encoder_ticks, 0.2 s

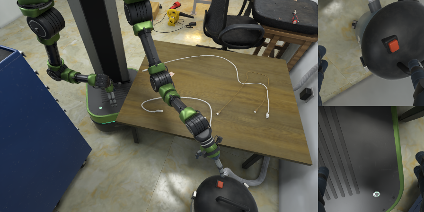R joints -54 -26 129 38 -113 69, 154 -14 352, 7 12 -99, 99 -11 6, 126, tips 0 -75 146, 12 74 147, -12 74 147. L joints 11 42 65 -15 -50 -163, 812 390 506, 29 12 -95, 87 39 32, 125, tips 0 68 149, 12 -74 147, -12 -74 147. Torso joints 150. Camera 1017 81 1350, -57 16 -81, 26 97 0
1438,1756,3512,2477,767,2834,126,0,-75,146,12,74,147,-12,74,147,2169,2520,2788,1881,1483,191,125,0,68,149,12,-74,147,-12,-74,147,150

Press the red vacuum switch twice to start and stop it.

1439,1756,3511,2477,767,2834,126,0,-75,146,12,74,147,-12,74,147,2168,2513,2836,1890,1439,177,126,0,74,146,12,-74,147,-12,-74,147,150
